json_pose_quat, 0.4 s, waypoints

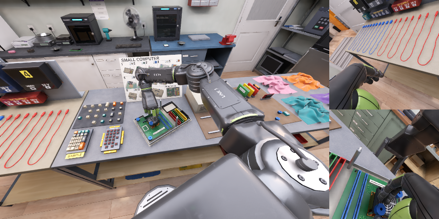R 486 -176 83, 0 1 -100, -99 15 0, 28, tips 15 25 124, 24 68 125, 6 68 125, -10 40 62, -22 39 57. L 349 470 220, 0 0 -100, -82 -57 1, 96, tips 15 12 123, 21 -106 124, 4 -106 125, -13 -107 122, -28 -104 102. Base. Head -28 48. Camera 93 -35 574, 59 -32 -74, -47 -88 0
{"right": {"position": [0.486, -0.176, 0.083], "rotation": [0.001, -0.653, 0.757, 0.003], "gripper": 0.028, "thumb": [0.015, 0.025, 0.124], "index": [0.024, 0.068, 0.125], "middle": [0.006, 0.068, 0.125], "ring": [-0.010, 0.040, 0.062], "little": [-0.022, 0.039, 0.057]}, "left": {"position": [0.349, 0.470, 0.220], "rotation": [0.002, 0.885, -0.465, -0.001], "gripper": 0.096, "thumb": [0.015, 0.012, 0.123], "index": [0.021, -0.106, 0.124], "middle": [0.004, -0.106, 0.125], "ring": [-0.013, -0.107, 0.122], "little": [-0.028, -0.104, 0.102]}, "base": [0.000, 0.000, 0.000], "head": [-0.490, 0.837]}

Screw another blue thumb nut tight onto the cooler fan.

{"right": {"position": [0.486, -0.179, 0.083], "rotation": [-0.002, -0.912, 0.410, -0.001], "gripper": 0.027, "thumb": [0.015, 0.026, 0.124], "index": [0.024, 0.069, 0.125], "middle": [0.006, 0.069, 0.125], "ring": [-0.010, 0.040, 0.066], "little": [-0.021, 0.039, 0.059]}, "head": [-0.483, 0.837]}
